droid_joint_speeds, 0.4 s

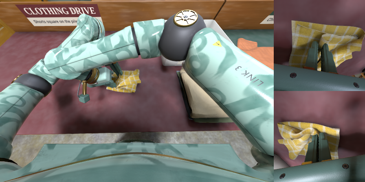R joints 110 -23 -103 76 130 -124 140, 428 116 31, 23 -36 -91, 2 93 -36, 2. L joints 72 28 -52 95 129 -126 -80, 506 93 26, -23 -35 -91, -1 -93 37, 8. Torso joints 192. Base. Head 0 62. Camera 199 0 404, 47 0 -88, 0 -100 0

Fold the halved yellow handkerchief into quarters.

[0.01, -0.02, -0.01, -0.03, 0.03, -0.01, -0.01, 0.98, 0.07, -0.01, -0.09, -0.02, 0.02, -0.05, 0.08, 0.96, 0.000, 0.000, 0.000, 0.000, 0.00, 0.00]
